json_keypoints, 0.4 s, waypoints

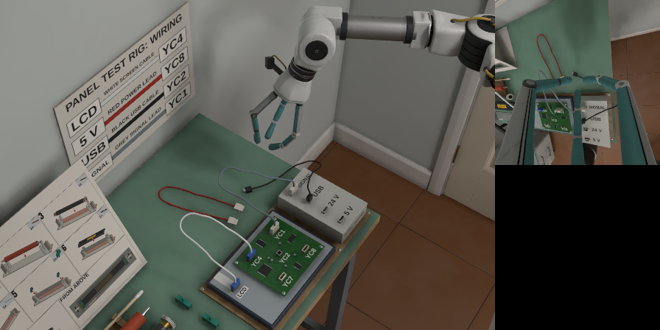R 648 -261 144, 24 27 -93, -71 -60 -36, 26, tips 0 -19 199, 17 10 199, -16 9 199. Base. Camera 172 761 1437, 29 -56 -78, -89 -46 0
{"arm": {"points": [619.0, -293.0, 255.7, 664.4, -247.1, 152.0, 631.9, -274.5, 135.6], "thumb": [0.0, -19.5, 199.4], "index": [16.8, 9.8, 199.3], "middle": [-16.2, 9.4, 199.3]}, "base": [0.0, 0.0, 0.000]}

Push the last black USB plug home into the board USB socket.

{"arm": {"points": [630.4, -336.4, 200.1, 666.0, -253.4, 117.8, 650.1, -286.6, 90.3], "thumb": [0.0, -19.7, 199.4], "index": [17.0, 10.0, 199.4], "middle": [-16.5, 9.7, 199.4]}}
